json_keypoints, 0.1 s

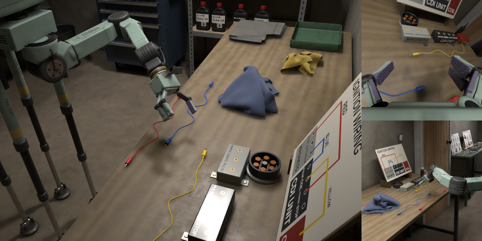R 783 -20 114, 69 -44 -57, -27 -89 36, 120. Base. Camera 1152 -807 712, -35 73 -58, 92 40 -5
{"arm": {"points": [700.2, 33.3, 181.9, 802.4, 42.3, 88.3, 764.1, -82.4, 139.1]}, "base": [0.0, 0.0, 0.000]}

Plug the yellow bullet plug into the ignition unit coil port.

{"arm": {"points": [707.9, 32.6, 184.3, 817.0, 54.0, 101.1, 773.6, -76.2, 128.3]}}
